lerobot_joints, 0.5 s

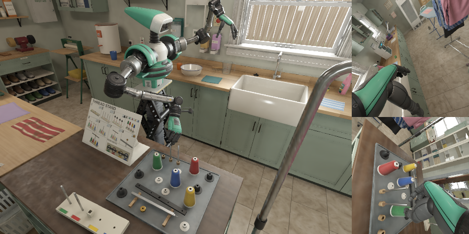R joints 53 83 -79 122 34 -93 85, 335 -445 156, -30 -29 -91, 70 -72 0, 10, tips 15 29 124, 15 64 125, 6 44 74, -10 40 66, -22 39 59. L joints 104 52 -52 103 80 -112 44, 425 230 600, 0 1 -100, -100 0 0, 96, tips 15 12 123, 21 -106 124, 4 -106 125, -13 -107 122, -28 -104 102. Torso joints 448. Base. Camera 690 -1168 826, -35 77 -53, 91 42 1
{"right_j1.pos": 52.7, "right_j2.pos": 83.1, "right_j3.pos": -79.3, "right_j4.pos": 122.3, "right_j5.pos": 33.7, "right_j6.pos": -92.8, "right_j7.pos": 85.3, "right_grip.pos": 10, "right_thumb_x.pos": 14.8, "right_thumb_y.pos": 29.2, "right_thumb_z.pos": 124.2, "right_index_x.pos": 15.2, "right_index_y.pos": 63.7, "right_index_z.pos": 125.3, "right_middle_x.pos": 6.4, "right_middle_y.pos": 44.0, "right_middle_z.pos": 74.4, "right_ring_x.pos": -9.7, "right_ring_y.pos": 40.0, "right_ring_z.pos": 65.9, "right_little_x.pos": -21.7, "right_little_y.pos": 39.0, "right_little_z.pos": 59.2, "left_j1.pos": 103.6, "left_j2.pos": 52.1, "left_j3.pos": -51.7, "left_j4.pos": 103.1, "left_j5.pos": 79.5, "left_j6.pos": -111.8, "left_j7.pos": 44.0, "left_grip.pos": 100, "left_thumb_x.pos": 15.0, "left_thumb_y.pos": 12.0, "left_thumb_z.pos": 123.1, "left_index_x.pos": 21.1, "left_index_y.pos": -105.7, "left_index_z.pos": 124.2, "left_middle_x.pos": 4.0, "left_middle_y.pos": -106.2, "left_middle_z.pos": 125.3, "left_ring_x.pos": -12.5, "left_ring_y.pos": -106.9, "left_ring_z.pos": 121.5, "left_little_x.pos": -28.1, "left_little_y.pos": -104.4, "left_little_z.pos": 102.2, "t1.pos": 448.0, "forward.pos": 0.0, "left.pos": 0.0, "turn_left.pos": 0.0}

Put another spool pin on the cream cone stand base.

{"right_j1.pos": 51.2, "right_j2.pos": 81.8, "right_j3.pos": -80.2, "right_j4.pos": 120.6, "right_j5.pos": 32.0, "right_j6.pos": -91.3, "right_j7.pos": 86.7, "right_grip.pos": 8, "right_thumb_x.pos": 14.8, "right_thumb_y.pos": 31.2, "right_thumb_z.pos": 124.2, "right_index_x.pos": 15.2, "right_index_y.pos": 61.7, "right_index_z.pos": 125.3, "right_middle_x.pos": 6.3, "right_middle_y.pos": 44.1, "right_middle_z.pos": 74.8, "right_ring_x.pos": -9.8, "right_ring_y.pos": 40.0, "right_ring_z.pos": 65.4, "right_little_x.pos": -21.3, "right_little_y.pos": 38.6, "right_little_z.pos": 58.4, "left_j1.pos": 103.7, "left_j2.pos": 52.0, "left_j3.pos": -51.7, "left_j4.pos": 103.1, "left_j5.pos": 79.5, "left_j6.pos": -111.9, "left_j7.pos": 44.0, "left_grip.pos": 100, "left_thumb_x.pos": 15.0, "left_thumb_y.pos": 12.0, "left_thumb_z.pos": 123.1, "left_index_x.pos": 21.1, "left_index_y.pos": -105.7, "left_index_z.pos": 124.2, "left_middle_x.pos": 4.0, "left_middle_y.pos": -106.2, "left_middle_z.pos": 125.3, "left_ring_x.pos": -12.5, "left_ring_y.pos": -106.9, "left_ring_z.pos": 121.5, "left_little_x.pos": -28.1, "left_little_y.pos": -104.4, "left_little_z.pos": 102.2, "t1.pos": 448.0, "forward.pos": -0.1, "left.pos": 0.0, "turn_left.pos": 0.0}
